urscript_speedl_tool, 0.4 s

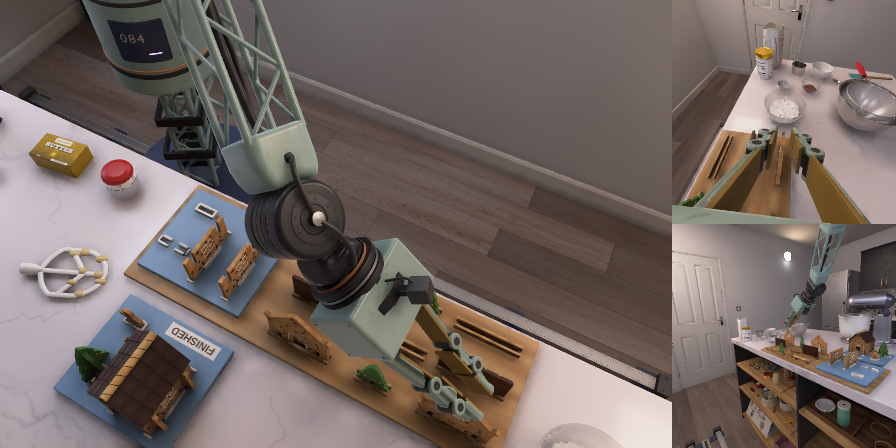R 170 727 212, 64 68 -35, -48 0 -88, 26. Base. Camera 892, 0 84 55, 100 0 0

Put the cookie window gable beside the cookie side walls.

speedl(in_tool([-0.057, 0.003, 0.049, 0.00, 0.00, 0.00]), a=5)
rq_move(218)
set_base([0.000, 0.000, 0.000])
